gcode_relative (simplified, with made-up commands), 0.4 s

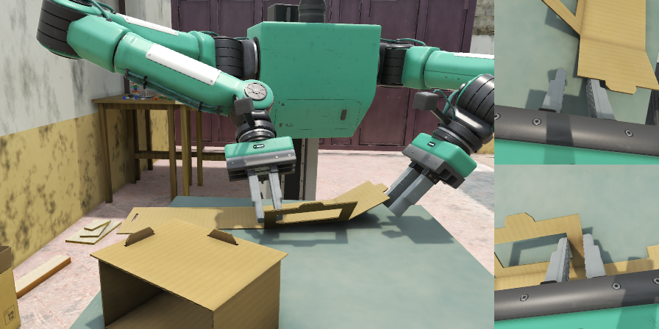R 584 -242 37, 70 1 -72, -13 -98 -14, 17. L 592 -37 42, -10 -63 -77, -99 13 2, 26. Camera 1132 -382 254, -95 18 -24, 19 98 1

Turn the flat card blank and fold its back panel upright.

T1 G91 G1 X-0.3 Y-0.4 Z0.3 A0.1 B0.0 C0.3 S14.8
T2 G91 G1 X-2.9 Y-40.8 Z28.9 A5.9 B9.4 C1.7 S26.0
